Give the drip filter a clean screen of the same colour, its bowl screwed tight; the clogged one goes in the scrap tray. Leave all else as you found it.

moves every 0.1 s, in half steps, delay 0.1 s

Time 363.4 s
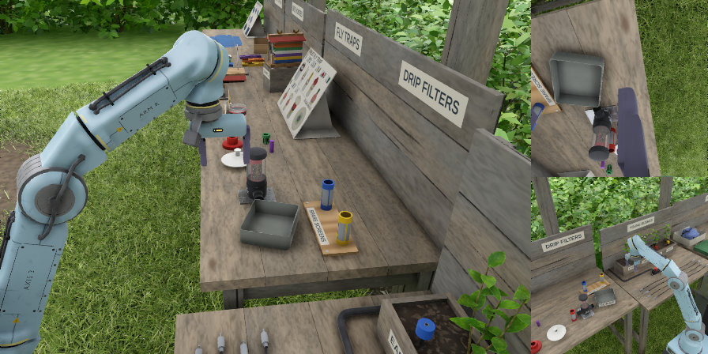C529 R471597431500600500401500487072e412589395

hold
R500498500
R500492500e500492500
R500484500e498482499
R500474500e498472499
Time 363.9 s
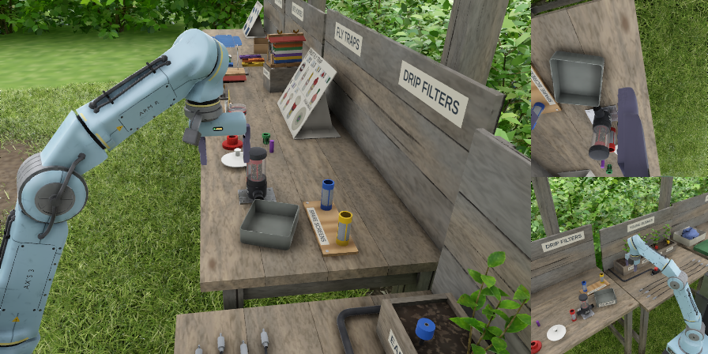C529 R471596431500600500401500487072e412589395

R500466500e500466500
R500458500e502462501
R500452500e507462504
R502450501e511464506
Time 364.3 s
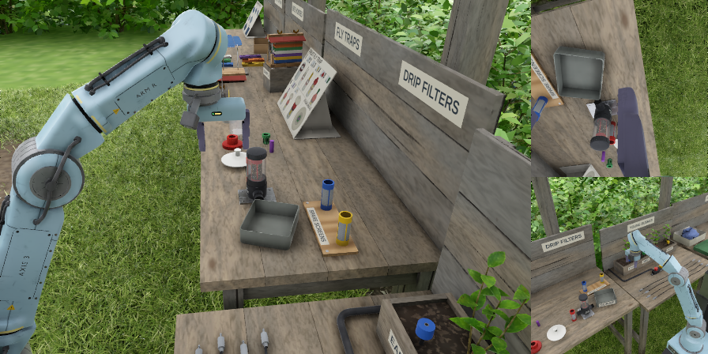C529 R471588431500600500401500487072e412582395

R502452501e507462504
R500458500e500458500
R500460500e498458499
R500460500e500460500
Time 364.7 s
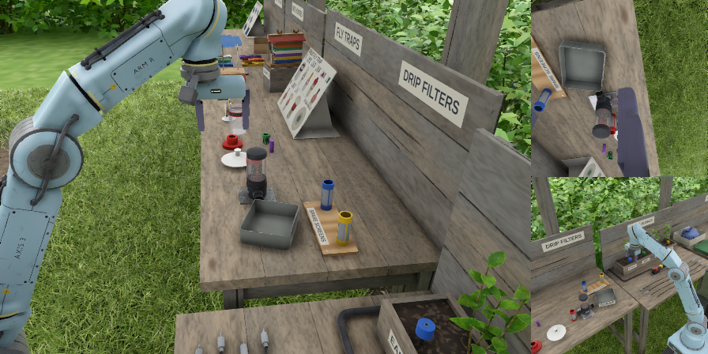C529 R471578431500600500401500487072e413573396

R500458500e502460501
R500460500e500460500
R500460500e500460500
R500460500e500460500
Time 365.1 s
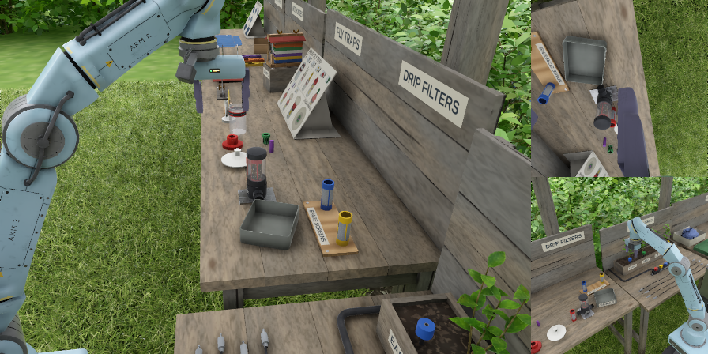C529 R471569431500600500401500487072e413564396

R500462500e498460499
R500460500e502462501
R500458500e502462501
R500460500e500458500
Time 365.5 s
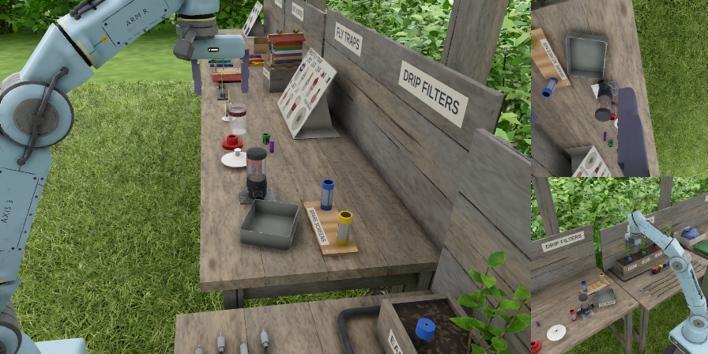C529 R471559431500600500401500487072e413556396

R500460500e500460500
R500460500e500460500
R502464501e498460499
R500462500e498460499
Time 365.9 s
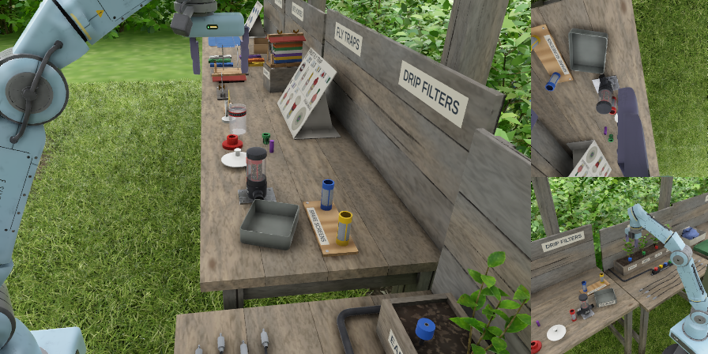C529 R471550431500600500401500487072e413544396

R500458500e500460500
R500458500e500460500
R500462500e500460500
R500462500e498460499
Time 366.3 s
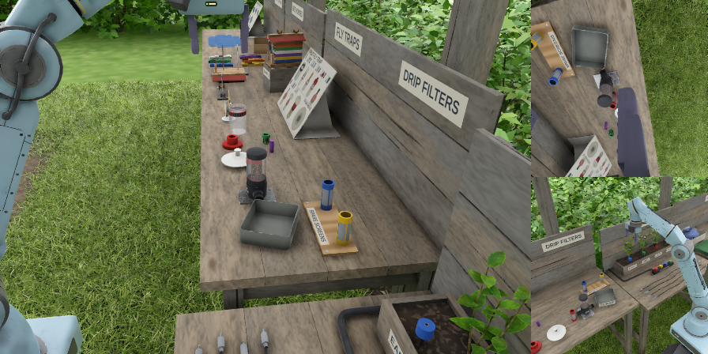C529 R471541431500600500401500487072e413535396

R500458500e500460500
R500458500e502460501
R500460500e500460500
R500460500e500460500
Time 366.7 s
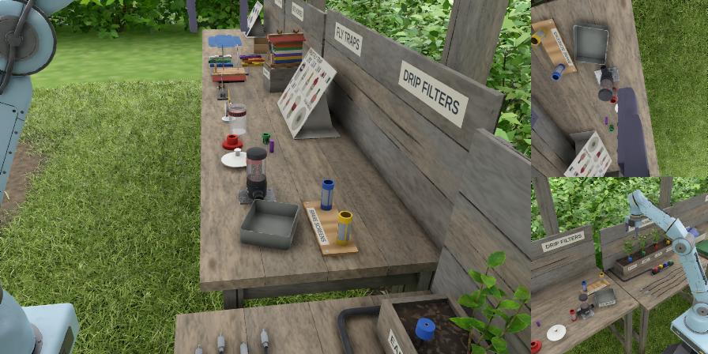C529 R471532431500600500401500487072e413527396

R500464500e496458498
R500470500e491456495
R500478500e491462495
R500486500e495478497
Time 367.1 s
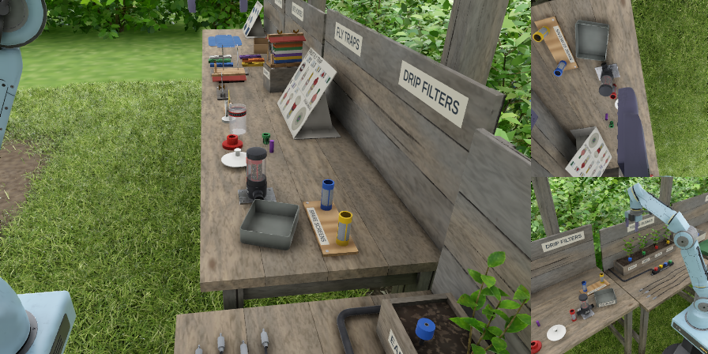C529 R471526431499600500401500487072e413520396

hold
hold
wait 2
B500500499
B500500493
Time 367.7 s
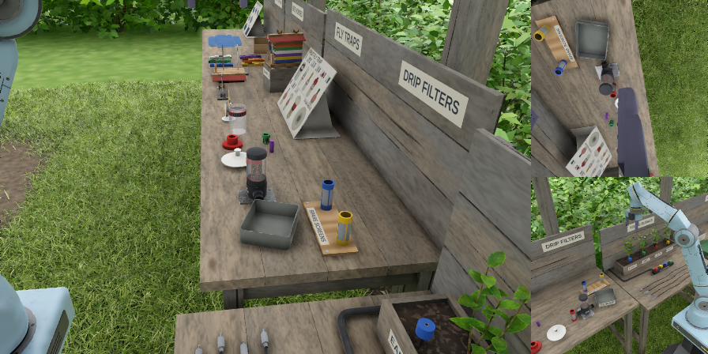C529 R471525431500600500401500487072e412517395

B500500483
B500500471
B500500459
B500500450
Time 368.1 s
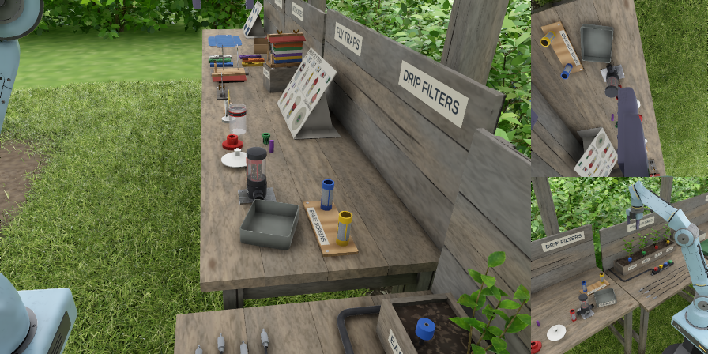C529 R475525427500600500400500492072e414517394

B500500442
B500500435
B500500429
B500500424
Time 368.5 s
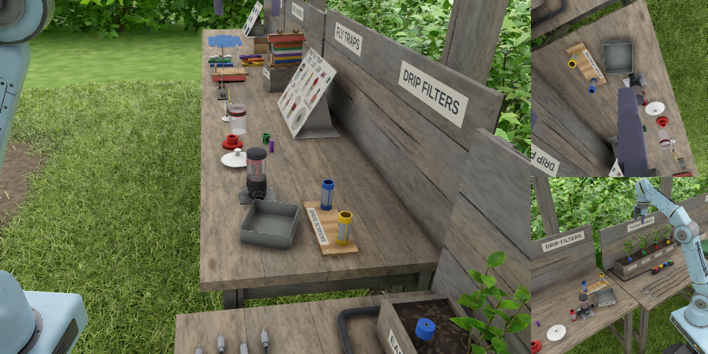C529 R485525409500600500400500510072e420517387

B500500423
B500500423
B500500426
B500500431
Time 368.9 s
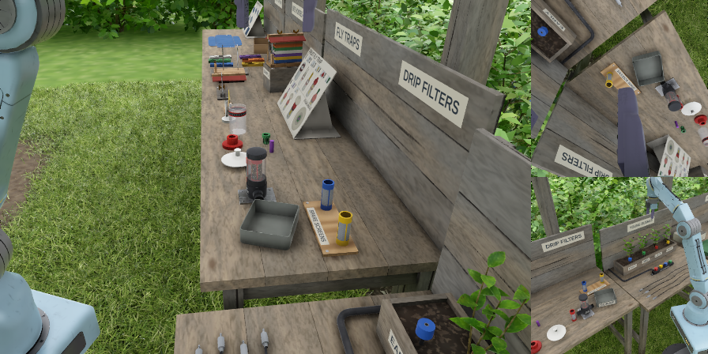C529 R495525382500600500406500533072e426517376

B500500435
B500500441
B500500450
B500500460
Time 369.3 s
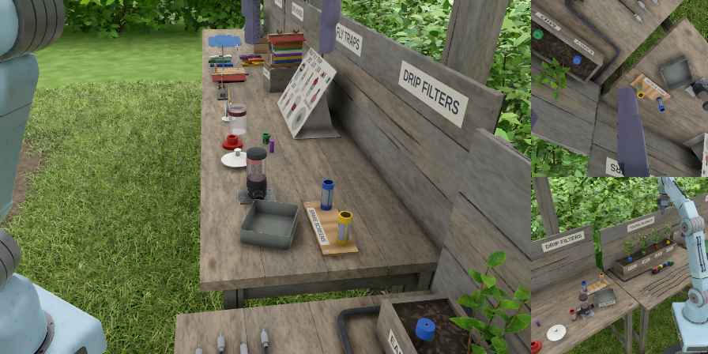C529 R498525359500600501414500551072e429517367

B500500471
B500500483
hold
hold
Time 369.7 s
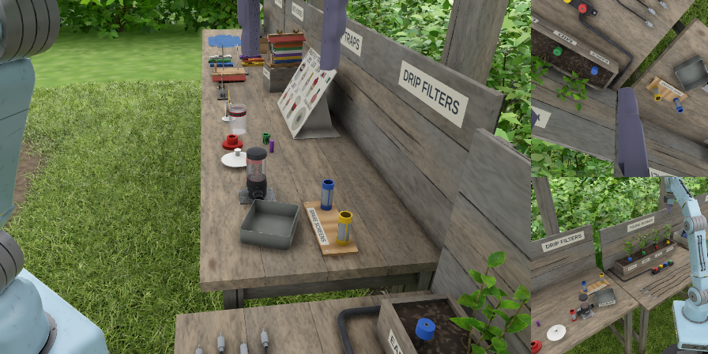C529 R498525347500600501419500559072e430517362

hold
hold
R501500502
R498506509
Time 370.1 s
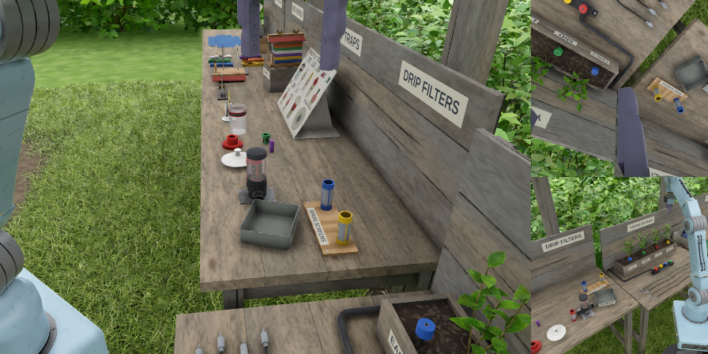C529 R498525347500600500419500559072e430517362

R497512519
R493522537501502498500
R492532554501504498500
R488542572501504498500
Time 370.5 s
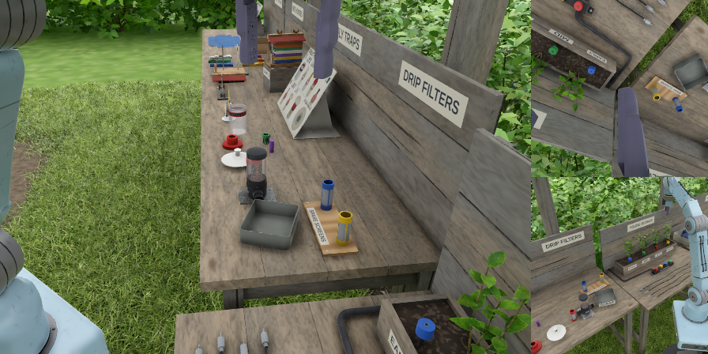C529 R497529353501600501420500560072e426515364

R488550586501504498500
R486554595503504497500
R485556597503504497500
R487558597504506499500
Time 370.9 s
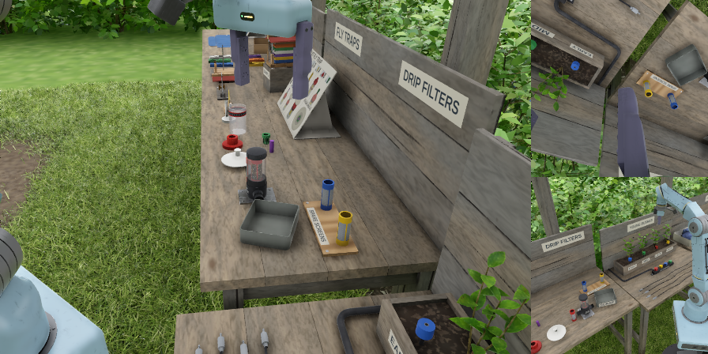C529 R494540373502600503422500562072e415511369

R487558597504506499500
R487558597503504497500
R485556597501504498500
R485556599501506498500
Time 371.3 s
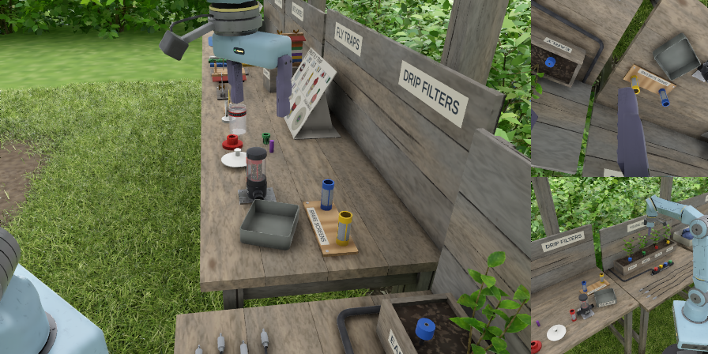C529 R490554397504600505424500565072e409510374

R487558599503506497500
R487558597503504497500
R487558597503504497500
R487558599503506497500
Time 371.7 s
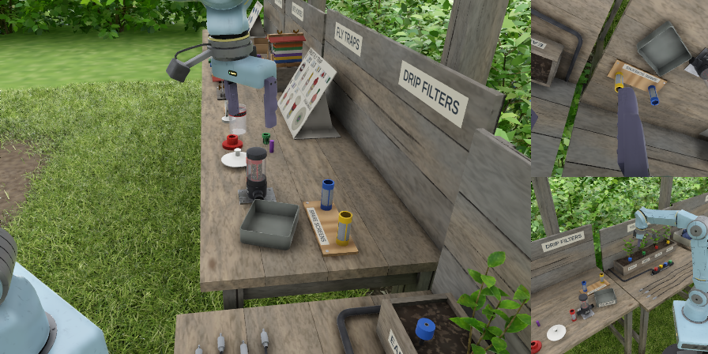C529 R487566416506600506426500568072e410510377

R487556599503506497500
R487558597503504497500
R487558599503504497500
R487558599503504497500
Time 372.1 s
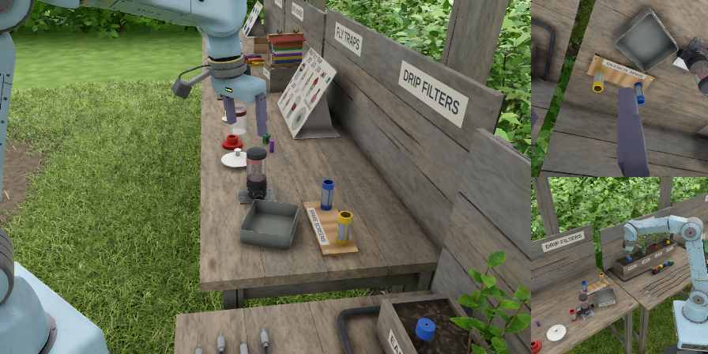C529 R484579438508599508429500570072e415512384

R487558599503504497500
R487556599503506497500
R489556598
R487558599501504498500
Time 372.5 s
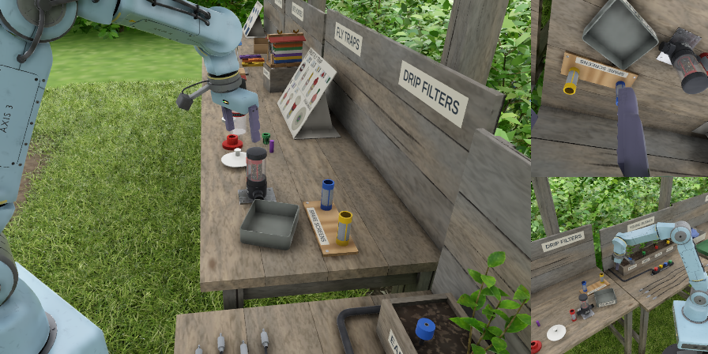C529 R481591460510599510432500573072e422517396

R489558596503506497500
R487558599503506497500
R488558601503504497500
R487558599503504497500
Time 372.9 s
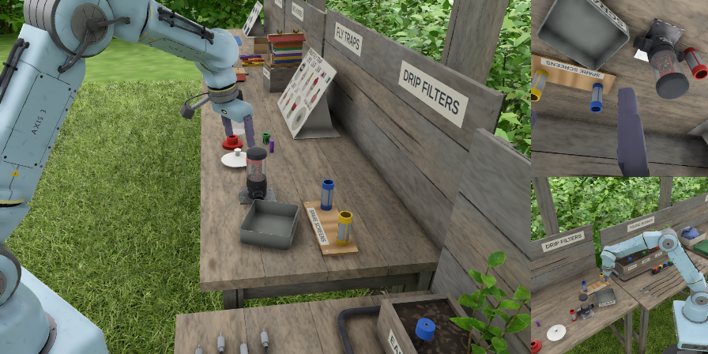C529 R479604482512599511435500576072e427526411

R487556597503504497500
R489554596503504497500
R489554592503504497500
R492546579501504498500
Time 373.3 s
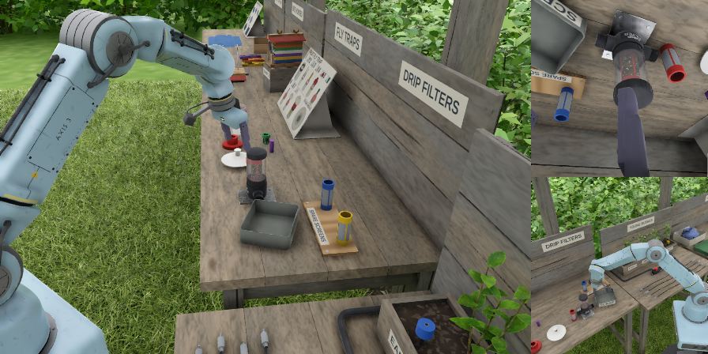C529 R476617503514598512437500578072e430538428

R494536562501504498500
R495524543
R497514526
R499506511
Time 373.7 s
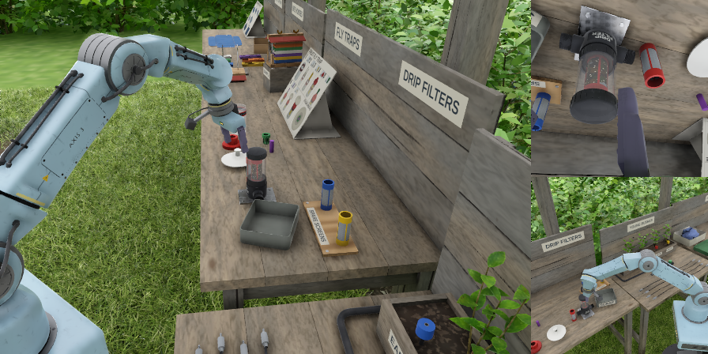C529 R474624516516598512439500579072e430551440

hold
hold
hold
R511504503
R523510508501498498500
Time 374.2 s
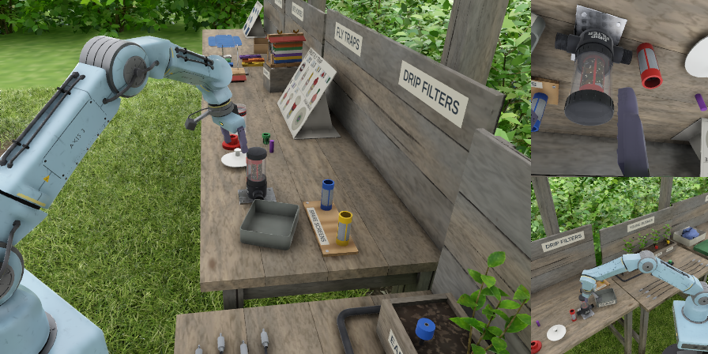C529 R474625516516598512439500579072e430551440

R539518514501496498500
R547524521500494500500
R549534522500494500500
R541542520500496500496
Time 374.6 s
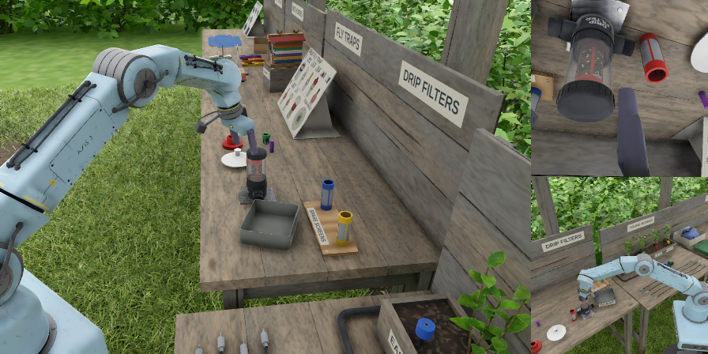C529 R482628519516598513436500577072e435559443

R529542515
R523538508500498500494
R513526501
R505514497502500499460
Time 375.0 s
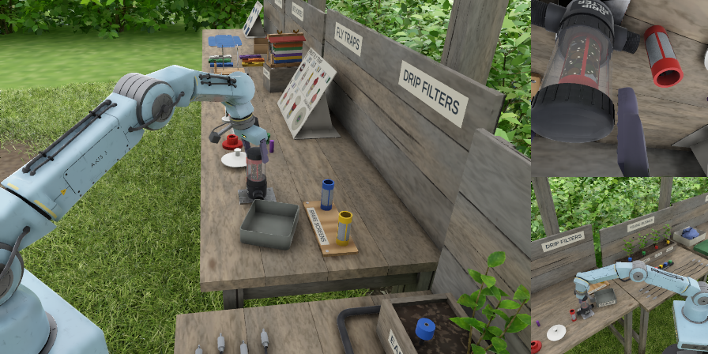C529 R489637523516598513435500576066e440571447

R503506497502502499460
R501500498500502500460
R500500500500500500490
R500500500500500500490
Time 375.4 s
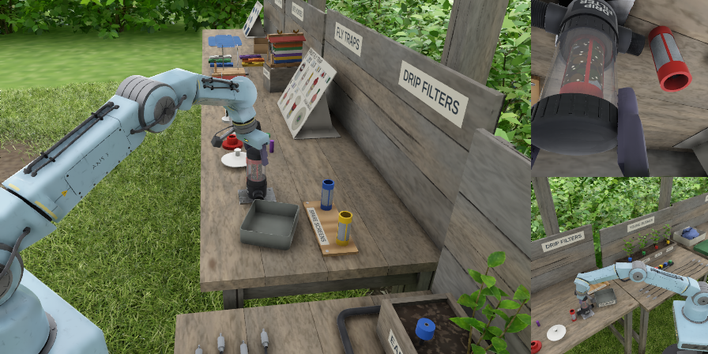C529 R490639522516598514435500576056e440571447

R500500500500500500490
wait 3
R497500497500480500500
R492500494500458500500
R488500487498430501500
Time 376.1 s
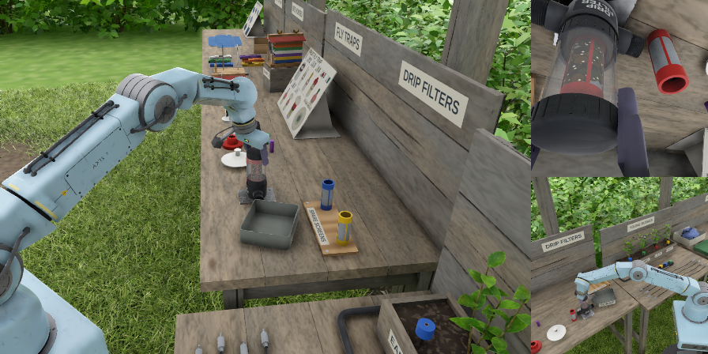C529 R489639522515598516428500569056e441570446

R487500481498410501500
R490500478498406499500e543490459
R494502477498408499500e542500464
R498502478499410498500
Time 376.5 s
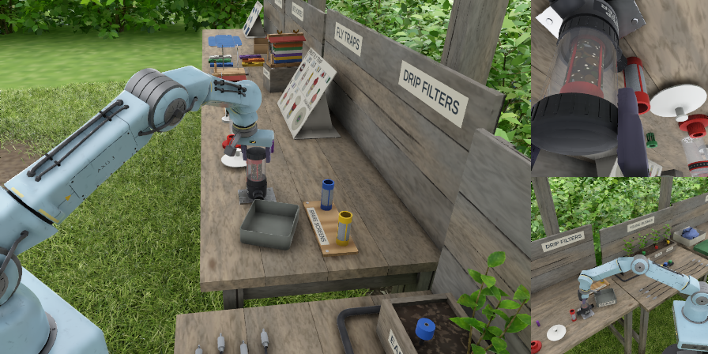C529 R486639517500598521400500503056e450567437

R503502479499412498500
R505502480499416498500
R507502481499420498500
R510502483499420498500
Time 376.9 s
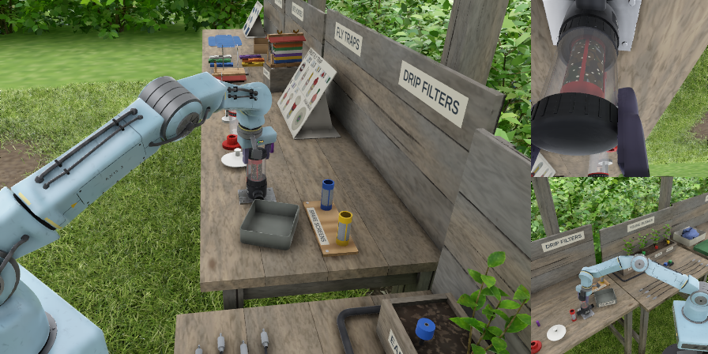C529 R487639513489598518415500448056e455569434

R513502486500422500500e521546503
R513502488500422500500e522556504
R516502490500428500500e510556514
R514502492500438500500e495548526
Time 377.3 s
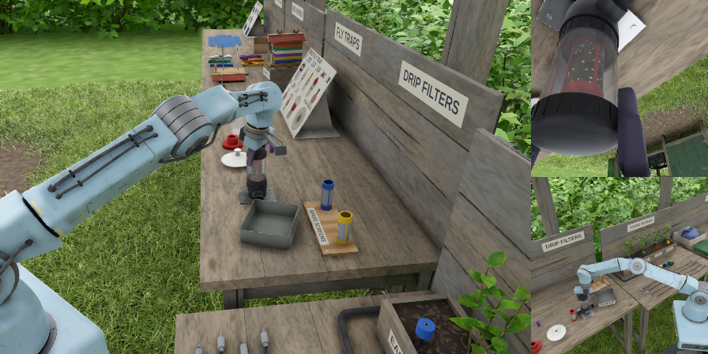C529 R489639510481598509458500409056e459578434

R511502495500454500500e490538525
R506502498500478500500
hold
hold
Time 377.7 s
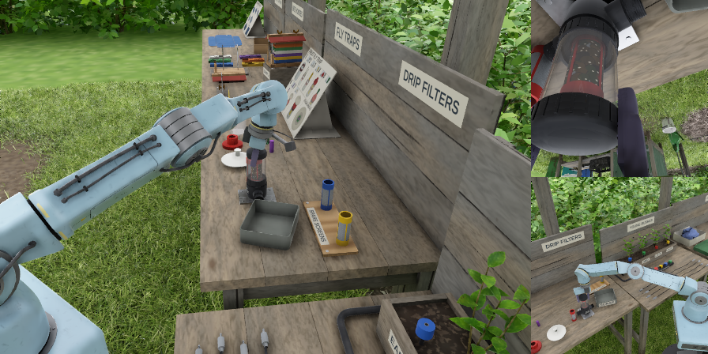C529 R491639509479598504484501401056e458586438

R495500497500522500513
R489500497500548500500
R484498500500564500500e508444467
R482498509500572500500e485438483
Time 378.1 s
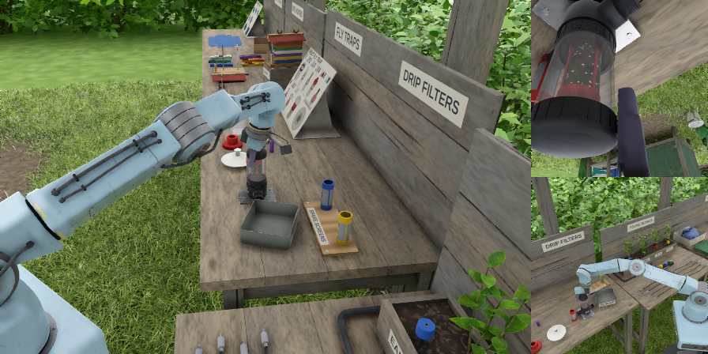C529 R489639509481598510456500410069e460578433

R481500515500580500500e467438501
R484500519502586499500e454440514
R487498522502590499500e444450523
R492498525500592500500
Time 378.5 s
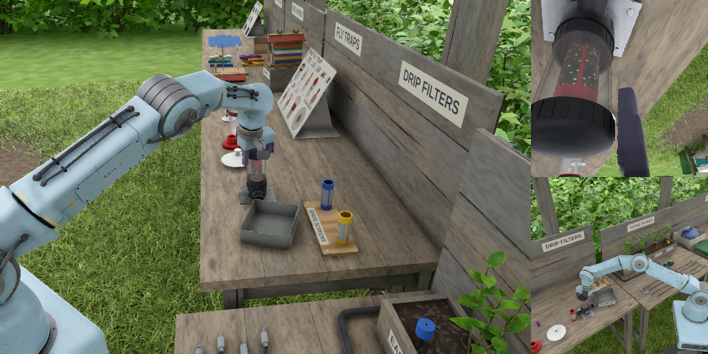C529 R486639512489598518415500447069e454568434

R497500528500592500500
R501500529502592499500
R503500528502594499500
R510500528500596500500
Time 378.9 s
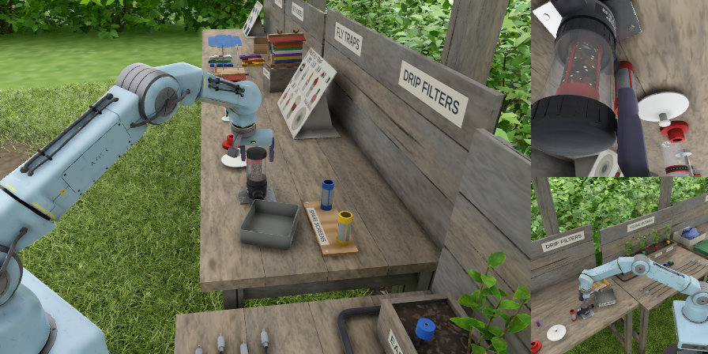C529 R486639518504598521401500515069e444564440

R515500525500598500500
R520500520500600500500
R525500514502598499500
R523502508502582499500
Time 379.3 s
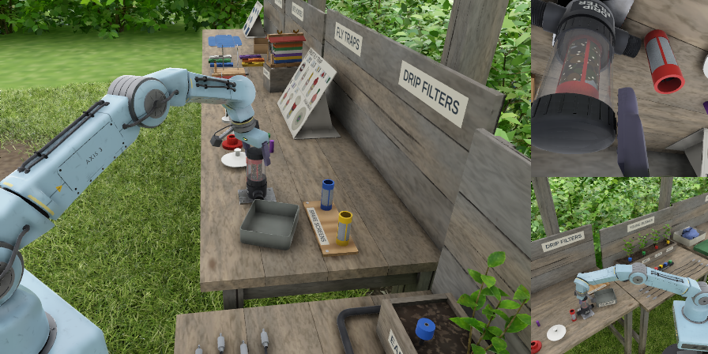C529 R489639523517598513438500579069e436571449

R518502499500560500460
R507500494500514500460
R494500493500466500460
R485498492500432500460
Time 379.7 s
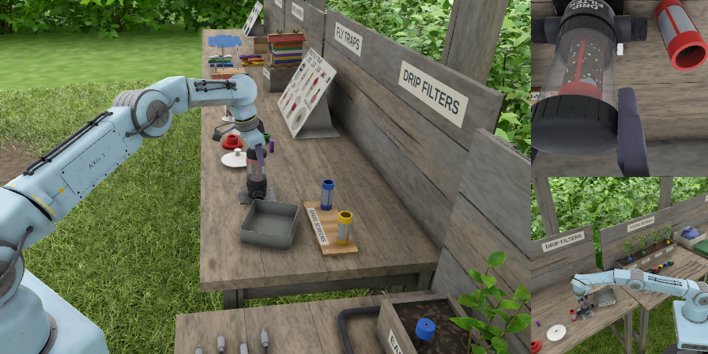C529 R492639523520598508462500593057e435579453

R480498489498410501490
R481498484498402501490
R485498481498402501490
R488498478498404501500
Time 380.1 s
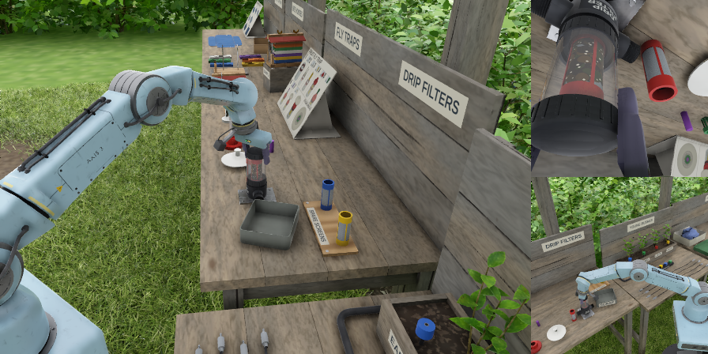C529 R488639521511598519414500550056e438568447

R492498477498404501500
R498498476499408498500
R502498477499410498500
R504498478498412499500
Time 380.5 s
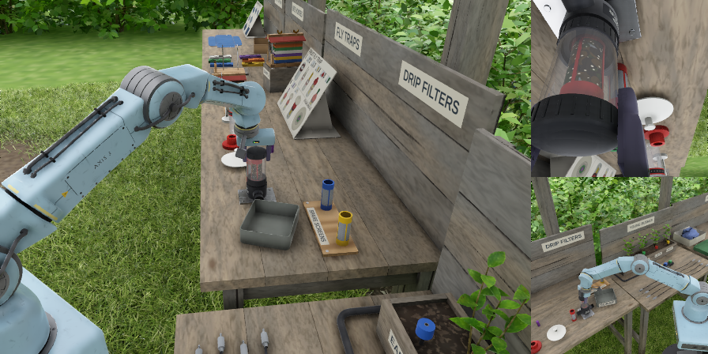C529 R486639516496598521402500482056e446565439

R509498479499414498500
R511498480500416500500e539536483
R514496484500418500500e542550487
R517496485500418500500e534560497
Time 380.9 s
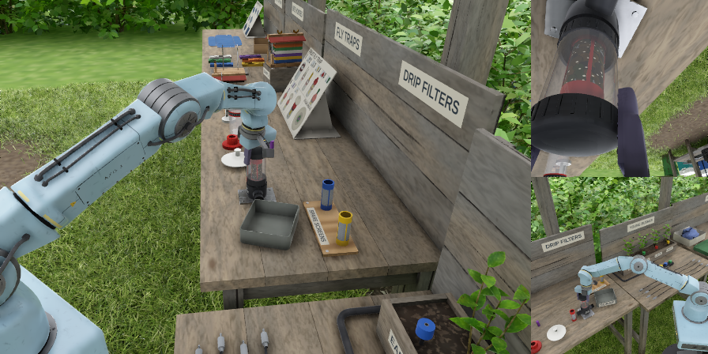C529 R488639512485598514432500427056e453571436

R517496487500424500500e519560509
R516496490500434500500
R511496493500462500513
R498498494502508499500
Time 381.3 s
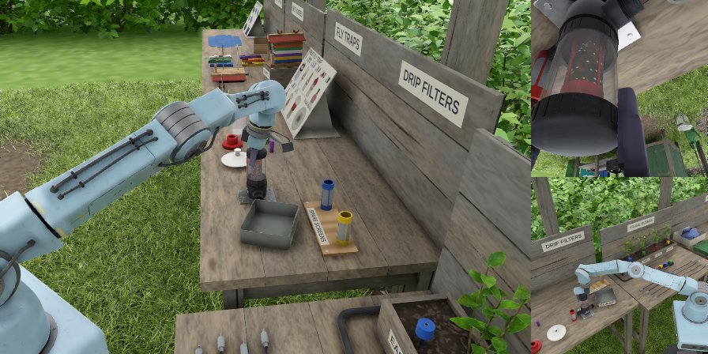C529 R491639509480598504478500403056e457583438

R489498497502548499500
R482498501501570502500e498438476
R478498504501580502500e477430490
R483498513502584499500e458434505
